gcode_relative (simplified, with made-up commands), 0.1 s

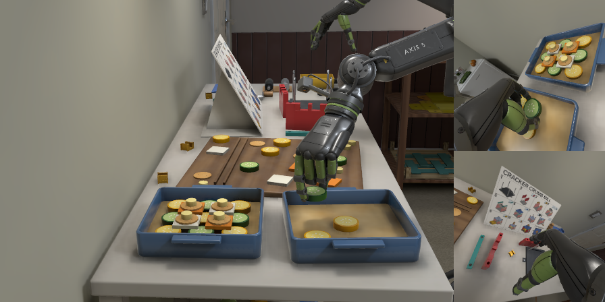R 420 71 1117, 0 0 -100, 100 0 0, 96, tips 15 -12 123, 21 106 124, 4 106 125, -13 107 122, -28 104 102. L 222 778 964, 0 -1 -100, -26 -97 1, 27, tips 15 -18 124, 15 -75 126, 6 -44 64, -10 -41 58, -22 -41 52. Base. Camera -110 1729 1367, 45 -84 -31, -88 -47 -2

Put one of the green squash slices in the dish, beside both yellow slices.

T2 G91 G1 X-20.3 Y11.0 Z-1.7 A-0.1 B0.0 C-0.9 S11.7
